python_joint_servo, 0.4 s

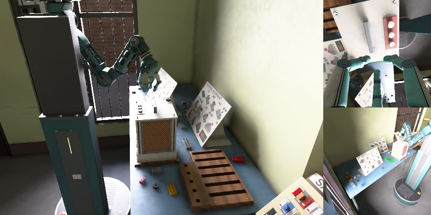R joints 102 28 117 -15 -106 -166, -36 -421 1138, 0 0 -100, 57 82 0, 37, tips 0 -27 152, 23 13 152, -23 13 152. Torso joints 828. Base. Camera -1132 -428 1565, 89 -5 -44, -5 -100 -1
arm.servo_j([1.781, 0.483, 2.034, -0.258, -1.848, -2.905])
arm.gripper.move(0.037)
arm.move_thumb(0.000, -0.027, 0.152)
arm.move_index(0.023, 0.013, 0.152)
arm.move_middle(-0.023, 0.013, 0.152)
torso.move(0.828)
base.move(0.000, 0.000, 0.000)

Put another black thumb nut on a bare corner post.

arm.servo_j([1.786, 0.484, 2.032, -0.253, -1.847, -2.906])
arm.move_middle(-0.023, 0.014, 0.152)
base.move(-0.107, -0.001, 0.021)
